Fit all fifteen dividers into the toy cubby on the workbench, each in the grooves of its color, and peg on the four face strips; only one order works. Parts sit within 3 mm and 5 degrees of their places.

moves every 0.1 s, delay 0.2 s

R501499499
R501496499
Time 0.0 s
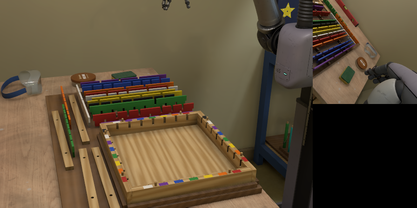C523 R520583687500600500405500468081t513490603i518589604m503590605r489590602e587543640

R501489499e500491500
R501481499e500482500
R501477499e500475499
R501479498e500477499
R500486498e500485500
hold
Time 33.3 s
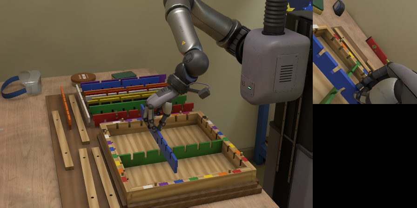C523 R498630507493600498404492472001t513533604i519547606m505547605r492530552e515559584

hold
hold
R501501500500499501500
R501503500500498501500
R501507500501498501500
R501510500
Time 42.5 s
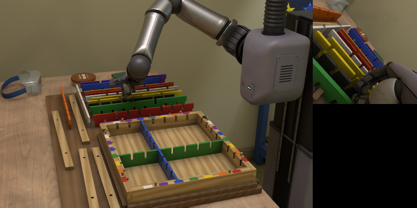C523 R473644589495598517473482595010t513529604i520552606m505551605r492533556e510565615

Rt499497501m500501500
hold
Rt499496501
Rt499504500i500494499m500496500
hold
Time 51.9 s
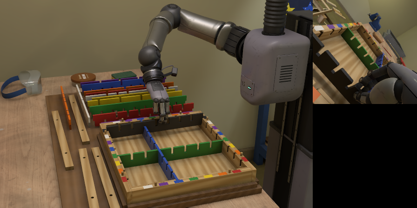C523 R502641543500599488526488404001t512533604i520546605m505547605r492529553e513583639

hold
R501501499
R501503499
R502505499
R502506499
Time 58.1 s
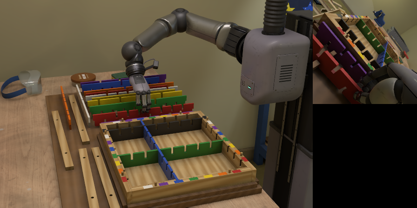C523 R488645570502600493528492404001t512533604i520546605m504546605r491534550e522589652

Rt503518492i498491496r500498501
Rr500498501
hold
Rr500498501
hold
Rr500498502
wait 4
R501488499
R501476499
R501464499
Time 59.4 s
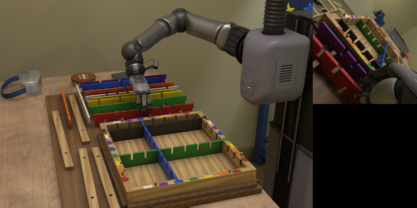C523 R488644570502600493528492404001t512533604i520546605m504546605r492530553e522589652

R501458498500501500500e503492501
R503459491500506500500
R506465481500513500500
R511477469500522500500
R516488460500530500500
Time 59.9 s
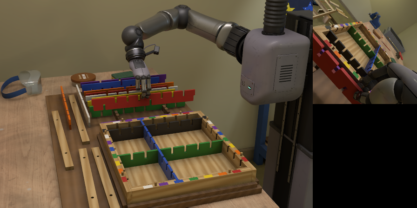C523 R489628568502600492522492403001t513533604i520546605m504546605r492530553e523585653

R521496456500534500500
R525498455500536500500e494470481
R529499456500535500500e493463473
R532499457499535500500e492458464
R535499458499535500500e491456453
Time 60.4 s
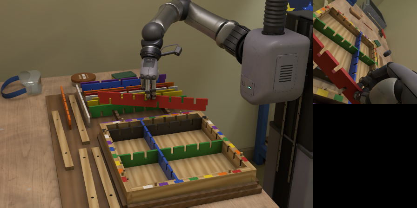C523 R497626550498600494475494403001t513533604i520546605m504546605r492530553e521574646

R537499459499536500500
R540499459498536500500
R543498459498536500500
R547498460498536500500
R550499461499536500500
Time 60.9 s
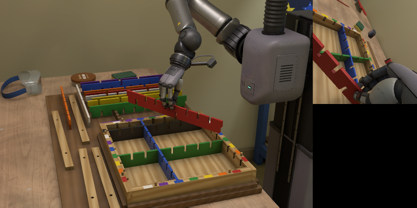C523 R512626533495600496431493428001t513533604i520546605m504546605r492530553e517556621

R550501465499534500500e522479410
R547503471499530500500e526489420
R537509480499522500500e521497440
R525514488500514500500e515502457
R512512494
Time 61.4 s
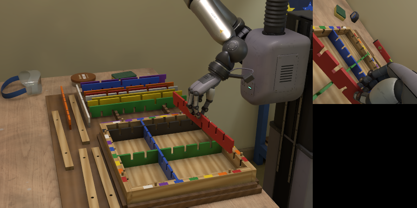C523 R531627519493600497406492466001t513533604i520546605m504546605r492530553e525547586

R505507497
hold
hold
hold
hold
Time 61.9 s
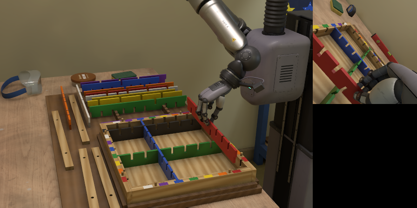C523 R535630517493600498404493472001t513533604i520546605m504546605r492530553e527548580

hold
R500500501
R499500501
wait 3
R501504501499500500500
R502508501499499499500
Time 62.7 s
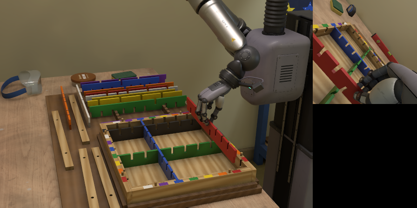C523 R534630517493600498404493472001t513533604i520546605m504546605r492530553e527548580

R502511501
R501511500
R500512500
R500513500
R500510500
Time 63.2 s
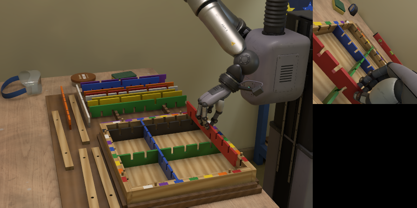C523 R535634518494600497405493471001t513533604i520546605m504546605r492530553e526549578

hold
hold
hold
R502502500
R503505500
R503508500
